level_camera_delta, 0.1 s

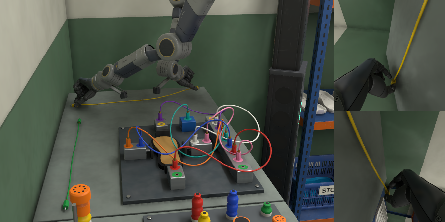R 114 553 1624, 73 64 26, -25 -10 96, 2, tips 12 35 124, 16 59 126, 7 45 63, -10 43 56, -22 41 51. L -371 575 1507, -72 69 -12, 26 10 -96, 8, tips 15 -30 125, 15 -64 126, 6 -44 75, -10 -40 66, -22 -39 60. Base. Camera 593, 0 38 93, 100 0 0

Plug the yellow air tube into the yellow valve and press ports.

R500500500500500500498t501509497i501491497m500500500r500500500l500500500 L501509499500500500499t500500500i500501500m500500499r500500499l500500500 B500500500
